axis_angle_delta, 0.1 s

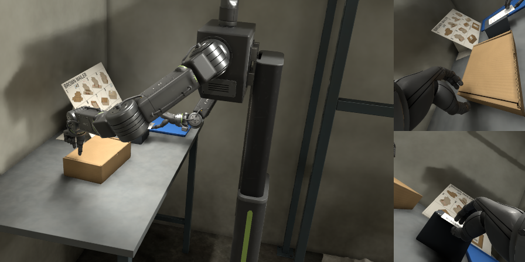R 393 -284 939, 76 20 -62, 63 0 78, 13, tips 13 28 104, 18 53 105, 4 54 105, -10 55 102, -23 57 92. L 538 151 993, 6 -7 -100, -63 77 -9, 39, tips 13 -14 105, 20 -65 105, 5 -65 105, -8 -34 56, -18 -33 50. Base. Camera -125 1455 1699, 16 -91 -39, -98 -20 7

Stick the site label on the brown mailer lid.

right position: 0.0 0.0 0.0; gripper: 0.7; thumb: 0.0 0.2 0.1; index: 0.0 -0.5 0.0; middle: 0.0 -0.5 0.0; ring: 0.0 -0.6 0.0; little: 0.0 -0.5 0.0
left position: 0.0 0.0 0.0; gripper: 3.9; thumb: 0.0 0.0 0.0; index: 0.0 0.0 0.0; middle: 0.0 0.0 0.0; ring: 0.0 0.0 -0.1; little: 0.0 0.0 0.0
base: 0.0 0.0 0.0
